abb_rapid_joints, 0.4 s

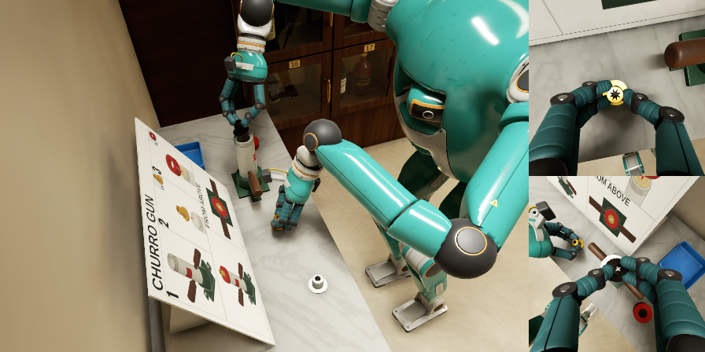R joints 110 70 -64 112 87 -69 119, 554 -94 193, 39 35 -85, 66 -75 0, 9, tips 0 -12 145, 12 13 146, -12 14 146. L joints 81 46 -49 111 -126 90 -37, 541 74 26, 37 -14 -92, -33 -94 1, 12, tips 0 15 144, 12 -15 146, -12 -14 146. Torso joints 395. Base. Camera 733 627 711, -21 -69 -69, -93 37 -9
T_ROB_R: MoveAbsJ [109.6,69.8,-64.1,112.1,87.3,-69.2,119.1], vmax, fine, tool0;
T_ROB_R: g_MoveTo 8.5;
T_ROB_R: Set_thumb [0.0,-12.1,144.5];
T_ROB_R: Set_index [11.5,12.7,145.6];
T_ROB_R: Set_middle [-11.5,14.3,146.1];
T_ROB_L: MoveAbsJ [80.6,46.4,-49.3,111.4,-126.1,90.4,-36.8], vmax, fine, tool0;
T_ROB_L: g_MoveTo 12.0;
T_ROB_L: Set_thumb [0.0,14.6,144.3];
T_ROB_L: Set_index [11.5,-14.5,146.0];
T_ROB_L: Set_middle [-11.5,-14.5,145.9];
Set_torso [394.6];
Set_base [0.0,0.0,0.0];

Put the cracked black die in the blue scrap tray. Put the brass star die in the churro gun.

T_ROB_R: MoveAbsJ [102.7,80.2,-61.7,115.0,83.9,-62.1,119.8], vmax, fine, tool0;
T_ROB_R: g_MoveTo 0.0;
T_ROB_R: Set_thumb [0.0,-4.6,141.4];
T_ROB_R: Set_index [11.5,7.8,144.4];
T_ROB_R: Set_middle [-11.5,5.6,143.2];
T_ROB_L: MoveAbsJ [81.7,46.6,-48.6,111.5,-124.9,91.4,-36.8], vmax, fine, tool0;
T_ROB_L: g_MoveTo 0.0;
T_ROB_L: Set_thumb [0.0,6.3,140.9];
T_ROB_L: Set_index [11.5,-8.5,143.8];
T_ROB_L: Set_middle [-11.5,-8.6,143.8];
